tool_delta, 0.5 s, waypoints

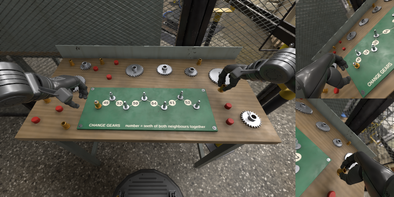R 324 431 377, 1 100 0, -14 0 99, 10, tips 16 34 124, 24 59 126, 6 59 126, -10 41 64, -21 39 57. L -245 393 276, -2 100 1, -22 0 -98, 26, tips 15 -26 124, 24 -67 125, 6 -67 126, -10 -40 66, -21 -39 59. Base. Head 0 50. Camera 482, 0 81 59, 100 0 0

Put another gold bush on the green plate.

R575500451500500495490t500509497i499495498m500494497r500500495l500501496 L467537503500501510501t500500500i500500500m500500500r500500500l500500500 B500500500
